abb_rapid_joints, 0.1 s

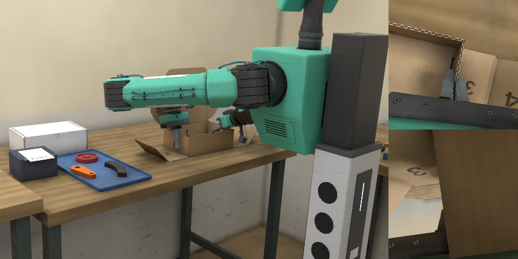R joints 92 29 -126 129 10 -89 121, 548 -114 63, 88 -1 -48, 1 100 -1, 2. L joints 80 33 -93 99 -82 91 -114, 506 121 36, -33 1 -94, 0 100 0, 2. Torso joints 580. Base. Camera -840 1307 571, 71 -66 -25, -67 -74 5
T_ROB_R: MoveAbsJ [92.4,28.9,-126.0,129.1,10.4,-89.2,121.2], vmax, fine, tool0;
T_ROB_R: g_MoveTo 2.3;
T_ROB_L: MoveAbsJ [80.1,33.1,-92.7,99.4,-82.0,91.4,-113.9], vmax, fine, tool0;
T_ROB_L: g_MoveTo 2.3;
Set_torso [580.5];
Set_base [0.0,0.0,0.0];

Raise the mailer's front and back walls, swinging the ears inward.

T_ROB_R: MoveAbsJ [91.5,28.7,-126.2,129.0,8.6,-90.3,120.7], vmax, fine, tool0;
T_ROB_R: g_MoveTo 0.0;
T_ROB_L: MoveAbsJ [79.8,32.9,-93.2,100.0,-83.2,90.7,-112.6], vmax, fine, tool0;
T_ROB_L: g_MoveTo 24.3;
Set_torso [579.4];
Set_base [0.2,0.0,0.0];
